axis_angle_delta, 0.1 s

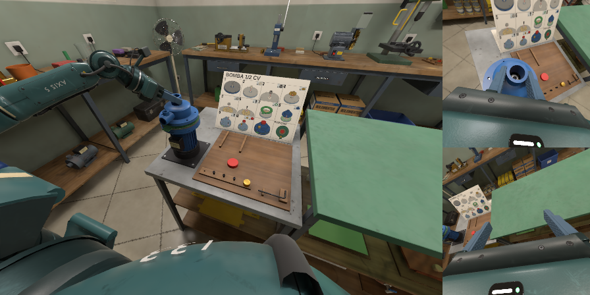R 214 -502 483, 86 4 -50, -3 -99 -14, 110. L 531 363 265, 65 -43 -63, -54 -84 1, 40. Base. Head 20 42. Camera 108 29 495, 69 26 -68, 35 -94 0

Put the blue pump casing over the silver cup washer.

right position: 0.0 0.0 0.0
left position: 0.0 0.0 -0.1; rotation: -0.32 -0.94 -0.08 0.4; gripper: 3.0
base: 0.0 0.0 0.0
head: -0.1 0.0
